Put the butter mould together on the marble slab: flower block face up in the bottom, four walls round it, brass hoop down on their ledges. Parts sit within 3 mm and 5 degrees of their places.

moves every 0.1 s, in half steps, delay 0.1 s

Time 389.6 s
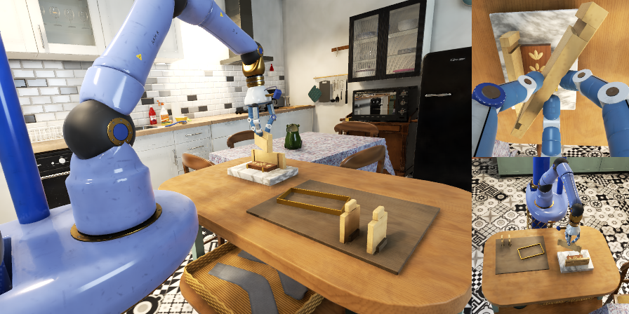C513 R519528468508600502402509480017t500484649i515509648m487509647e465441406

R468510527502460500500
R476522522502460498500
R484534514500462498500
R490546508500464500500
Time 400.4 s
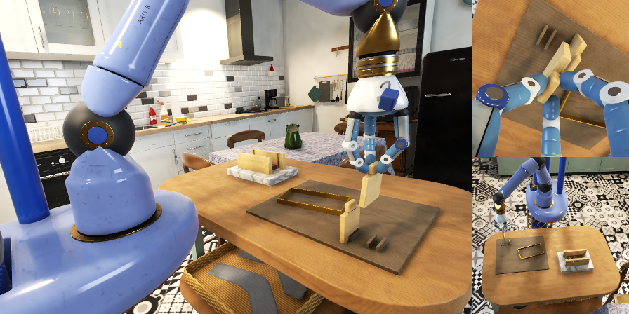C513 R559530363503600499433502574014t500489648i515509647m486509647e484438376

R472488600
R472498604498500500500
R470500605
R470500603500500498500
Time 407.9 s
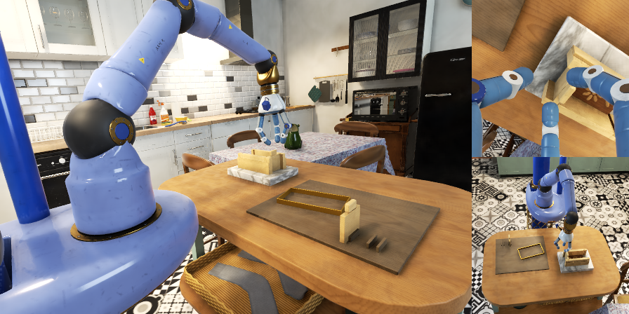C513 R532535458508599494432510573037t500473646i523513647m477513646e468448414

R524506394
R524506394502500502500
R524506396502500504500
R524506396
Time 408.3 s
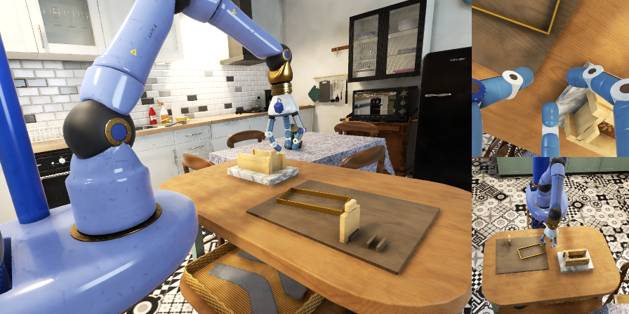C513 R537536436506600496432507573037t500473646i523513647m477513646e469440402

R524506396502500502500
R524508396502500502500
R524508396502500504500e513492468
R524506396
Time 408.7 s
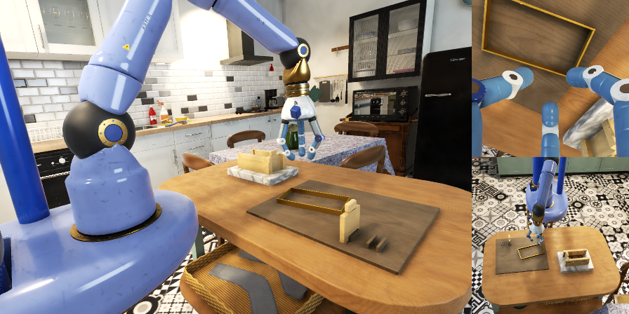C513 R542538413504600497432505573037t500473646i523513647m477513646e472436393

R524506396502502502500
R524508396502502502500
R526508396502500502500
R524508396
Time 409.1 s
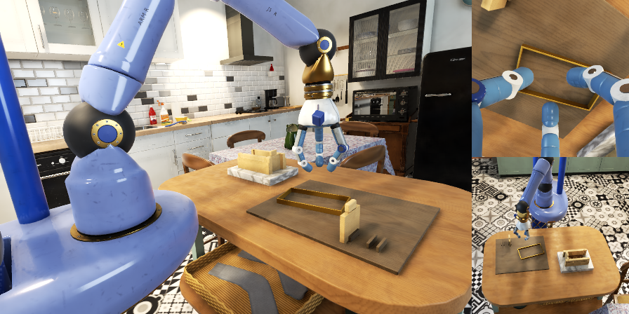C513 R547540391502600499432502573037t500473646i523513647m477513646e476436385

R522508402500500502500
R520510410500500502500
R515516434500500502500
R511520456
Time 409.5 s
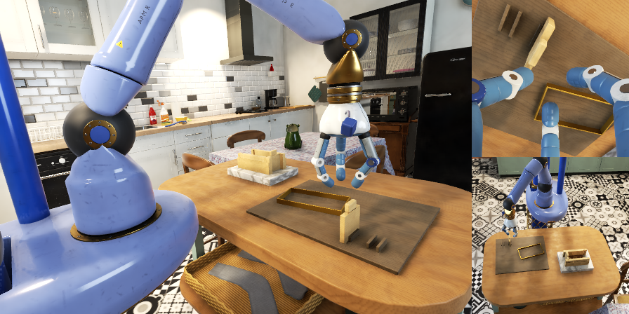C513 R552542370500600500432500573037t500473646i523513647m477513646e481437379

R504514478
hold
R500500500
hold
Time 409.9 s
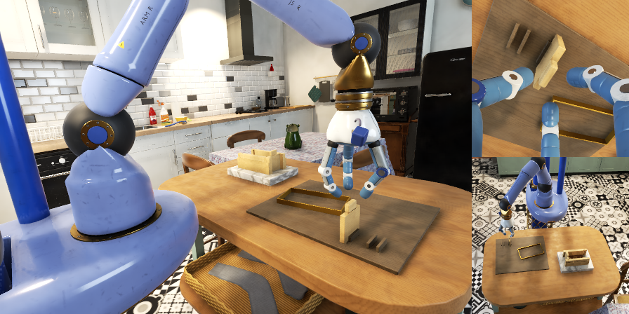C513 R552544366500600500432500573037t500473646i523513647m477513646e485438377

R500504500
R500518502500500498500
R502534502500502498500e514510510
R502536502500502498500e516512510
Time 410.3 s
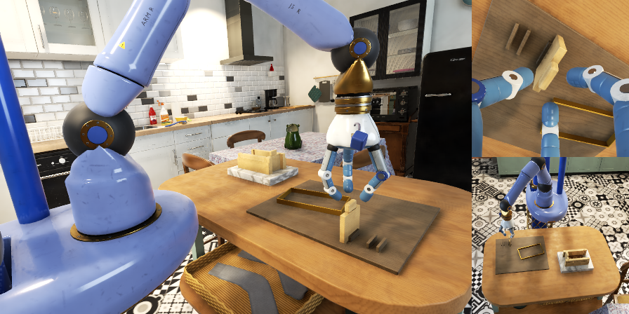C513 R553547367501600500432501573037t500473646i523513647m477513646e485439377

R502528502e512510506
R498514500
hold
hold
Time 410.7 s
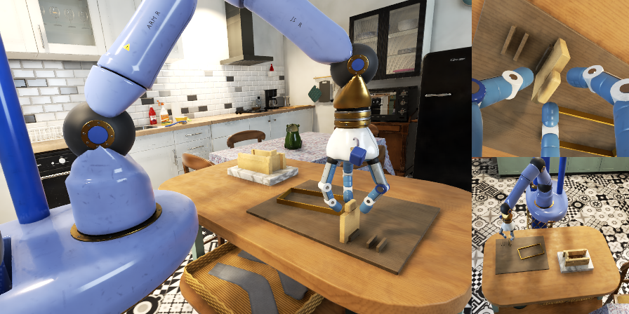C513 R553552367501600500433501574037t500473646i523513647m477513646e488441378

hold
Rt500505502i496498501m504498501
Rt500507501
Rt500507501i496498501m504498501
Rt500510498i495497499m505497500
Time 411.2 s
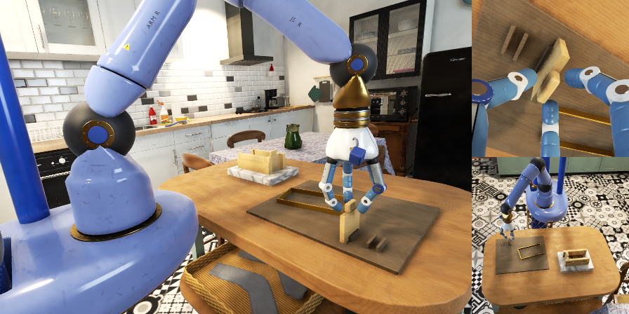C513 R553552367501600500433501574029t500478648i520512648m480512647e488441378

Rt500510498i494496499m505497500
Rt500511497m505497499
Rt500510497
Rt500510497i496497499m505496498
